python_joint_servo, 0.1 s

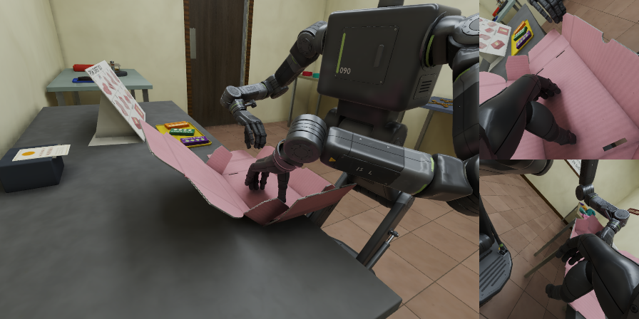R joints -23 50 8 117 105 -76 -90, 232 -246 805, 7 36 -93, -9 93 35, 52, tips 15 13 124, 21 81 125, 4 80 125, -12 81 121, -28 83 109. L joints 43 28 -55 97 75 -73 -48, 392 31 797, 1 -1 -100, 14 99 0, 82, tips 15 1 125, 20 -94 126, 4 -97 125, -12 -98 122, -27 -98 106. Torso joints 294. Base. Camera 764 412 1143, -52 -74 -43, -83 56 5
right.servo_j([-0.404, 0.870, 0.138, 2.033, 1.837, -1.329, -1.573])
right.gripper.move(0.052)
right.move_thumb(0.015, 0.013, 0.124)
right.move_index(0.021, 0.081, 0.125)
right.move_middle(0.004, 0.080, 0.125)
right.move_ring(-0.012, 0.081, 0.121)
right.move_little(-0.028, 0.083, 0.109)
left.servo_j([0.749, 0.487, -0.961, 1.691, 1.315, -1.278, -0.845])
left.gripper.move(0.082)
left.move_thumb(0.015, 0.001, 0.125)
left.move_index(0.020, -0.094, 0.126)
left.move_middle(0.004, -0.097, 0.125)
left.move_ring(-0.012, -0.098, 0.122)
left.move_little(-0.027, -0.098, 0.106)
torso.move(0.294)
base.move(0.000, 0.000, 0.000)

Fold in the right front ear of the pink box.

right.servo_j([-0.563, 0.846, 0.161, 2.110, 1.767, -1.322, -1.695])
right.gripper.move(0.053)
right.move_little(-0.027, 0.083, 0.109)
left.servo_j([0.741, 0.487, -0.969, 1.681, 1.308, -1.274, -0.854])
left.gripper.move(0.085)
left.move_thumb(0.015, 0.003, 0.124)
left.move_index(0.021, -0.097, 0.126)
left.move_middle(0.004, -0.098, 0.126)
left.move_little(-0.028, -0.099, 0.105)
